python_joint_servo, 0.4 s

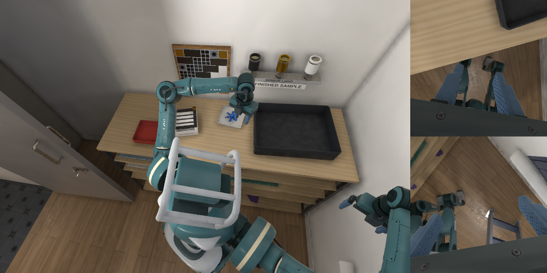R joints -2 117 18 98 119 -100 16, 362 -441 283, 0 0 -100, 0 -100 0, 110. L joints 137 26 -109 87 -49 97 -122, 427 112 329, 0 0 -100, 4 -100 0, 44. Torso joints 368. Base. Camera -67 -175 1055, 37 41 -84, 66 -75 -7
right.servo_j([-0.038, 2.037, 0.321, 1.708, 2.080, -1.753, 0.272])
right.gripper.move(0.110)
left.servo_j([2.397, 0.462, -1.906, 1.522, -0.851, 1.686, -2.125])
left.gripper.move(0.044)
torso.move(0.368)
base.move(0.000, 0.000, 0.000)

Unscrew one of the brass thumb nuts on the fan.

left.servo_j([2.388, 0.744, -2.001, 1.657, -0.982, 1.684, -2.258])
left.gripper.move(0.035)
